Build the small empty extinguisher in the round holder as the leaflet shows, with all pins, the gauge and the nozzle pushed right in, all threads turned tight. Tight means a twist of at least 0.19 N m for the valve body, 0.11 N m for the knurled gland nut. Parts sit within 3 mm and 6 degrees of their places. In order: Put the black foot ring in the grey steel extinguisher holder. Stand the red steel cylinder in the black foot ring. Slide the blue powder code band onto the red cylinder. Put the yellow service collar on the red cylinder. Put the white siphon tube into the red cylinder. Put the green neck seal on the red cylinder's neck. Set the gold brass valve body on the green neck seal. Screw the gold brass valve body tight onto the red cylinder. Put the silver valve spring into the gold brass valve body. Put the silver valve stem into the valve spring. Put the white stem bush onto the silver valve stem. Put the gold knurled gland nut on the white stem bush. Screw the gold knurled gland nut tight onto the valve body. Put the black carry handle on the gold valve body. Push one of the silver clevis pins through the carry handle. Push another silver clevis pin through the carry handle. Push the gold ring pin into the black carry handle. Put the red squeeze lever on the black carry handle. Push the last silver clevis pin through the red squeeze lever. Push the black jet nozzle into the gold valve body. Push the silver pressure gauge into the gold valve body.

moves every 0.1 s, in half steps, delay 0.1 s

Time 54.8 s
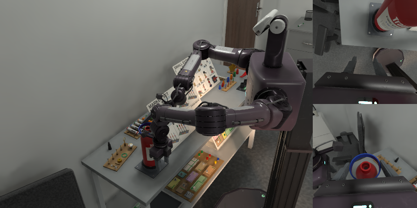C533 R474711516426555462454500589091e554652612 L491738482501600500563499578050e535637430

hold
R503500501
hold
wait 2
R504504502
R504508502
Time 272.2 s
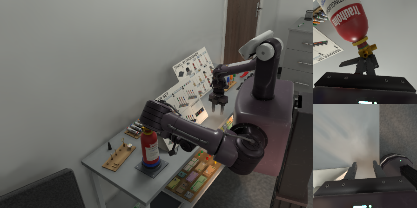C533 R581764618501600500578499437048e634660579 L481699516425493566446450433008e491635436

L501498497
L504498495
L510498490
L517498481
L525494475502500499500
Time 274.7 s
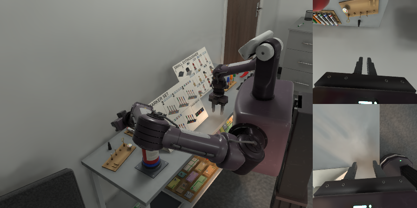C533 R581764618501600500578499437048e634660579 L435703515438553558432500427013e487631406

L477598513e478578531
L479596519e483582535
L481596522
L481596527
L480594530e502584549
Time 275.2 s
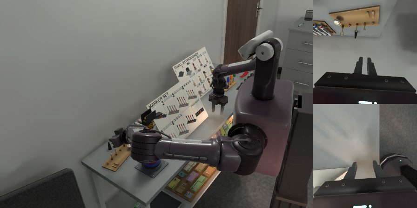C533 R581764618501600500578499437048e634660579 L428731521438553558432500427013e483651417

L480592530e510588550
L483584526500500500500
L488564523
L493542516
L497520506
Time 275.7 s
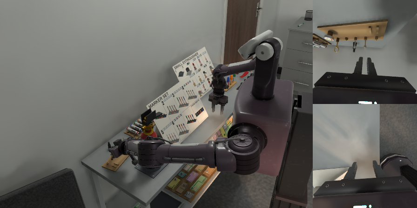C533 R581764618501600500578499437048e634660579 L423751529438553558432500427013e486669428

L499506498
hold
hold
hold
L502498499500500500509
hold
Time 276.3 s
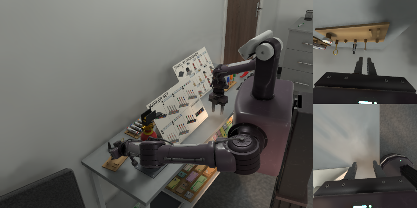C533 R581764618501600500578499437048e634660579 L423752529438553558432500427013e486670429

hold
hold
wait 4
L501498497
L501500497
L500508500
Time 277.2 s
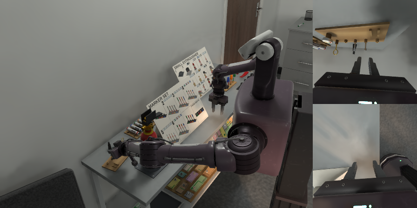C533 R581764618501600500578499437048e634660579 L423752529438553558432500427022e486670429

L496520505
L492526507
L493524508
L494520506
L497510502e512528509
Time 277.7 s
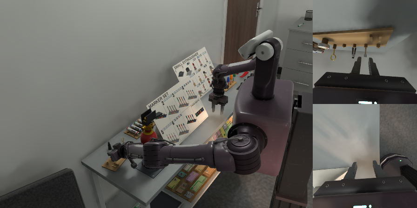C533 R581764618501600500578499437048e634660579 L421758531438553558432500427022e489675433

L499502498
L500500496
hold
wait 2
L502498496502500499478
hold
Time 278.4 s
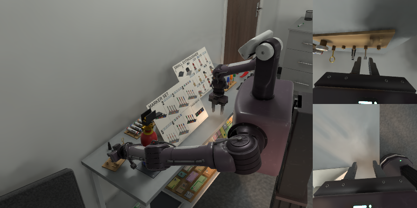C533 R581764618501600500578499437048e634660579 L420760531438553558432500427022e490678434

hold
hold
hold
hold
hold
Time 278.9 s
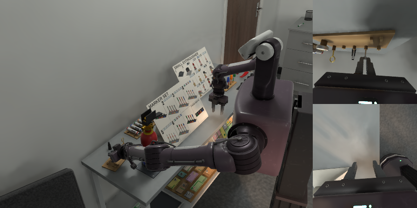C533 R581764618501600500578499437048e634660579 L420760531438553558432501427008e490678434

hold
L501494497
L501486497
L501474497
L501464497
L502460496
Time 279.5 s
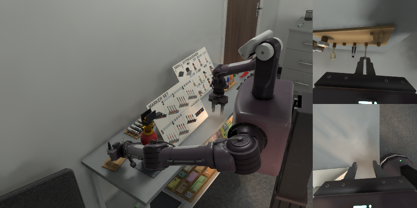C533 R581764618501600500578499437048e634660579 L420756531438553558432501427008e489677432

L501460497
L502460499
L504454500502498496500
L504434500510492490500
L506414503518488483500
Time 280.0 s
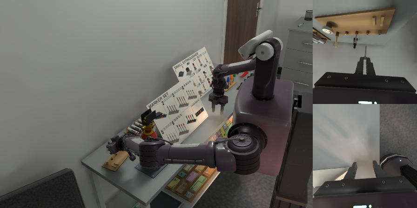C533 R581764618501600500578499437048e634660579 L421742532438553558434505425008e485668427

L508400502524484477500
L512394500527480471500
L517394497530478467500e492470470
Re493500504 L520394495533474465500e493474472
L527396487536472459500
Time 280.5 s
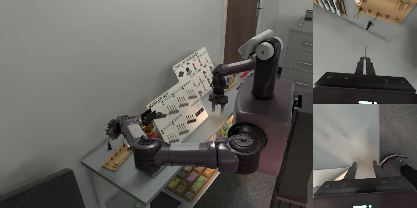C533 R581764618501600500578499437048e634660580 L424714532441553561456542421008e483659417

L535400480539470455500
L542404472540466450500
L548416464544464443500
L557428454546462439500e500510456
L564442446545460438500e501514453
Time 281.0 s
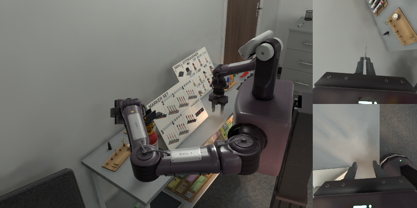C533 R581764618501600500578499437048e634661579 L437689524447554565511581442008e482659403

L570458440543458434500e506516458
L573474438541458431500
L575488434540458429500
L577500433538458428500
L577510438535458427500
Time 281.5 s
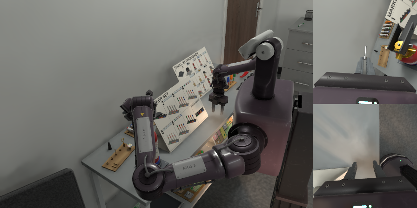C533 R581764618501600500578499437048e634660580 L457682508455558568575566493008e485665389

L577520441532456427500e514520455
L576526443529456426500e516516454
L573532450528456427500
L570536461525454426500
L566538470522454425500
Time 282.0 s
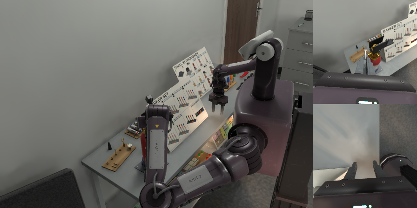C533 R581764618501600500578500437048e634660579 L475688495465563570592509538008e489669379

R501498497 L557538484519456427500
L550540499516458431500
L537536521512464445500
L524532542507476464500
L510524547503488480500
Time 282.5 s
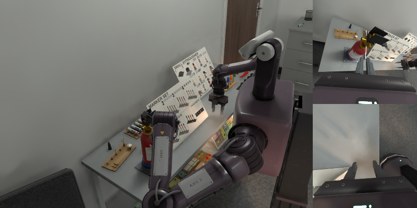C533 R581764618501600500578500437048e634660580 L488698496478568570560453565008e491676379

L504514539502496492500
L499504523502498499500
L499500507
L500498500
hold
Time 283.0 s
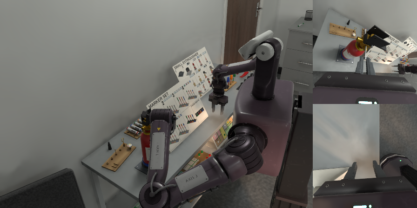C533 R581764618501600500578500437048e634660579 L488701504479569570554449567008e489679388

hold
L500498500
L497496502501498502500
L495496503502496503500
L495498503
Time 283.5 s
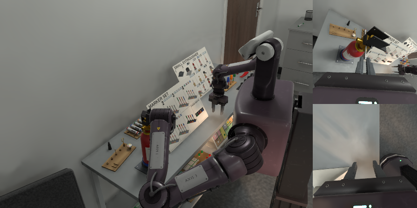C533 R581764618501600500578499437048e634660579 L487701505477568570554449567008e488679389

L497498502
L497498502
L495498503
L495498503
L497500502
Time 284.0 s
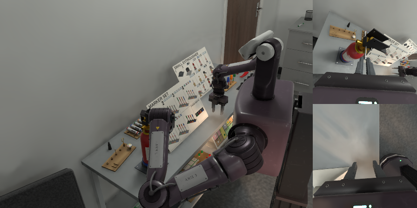C533 R581764618501600500578499437048e634660579 L486701507477568570554449567008e488680390

L497500499
L499500498
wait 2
L502498496
L505498493
L508498491
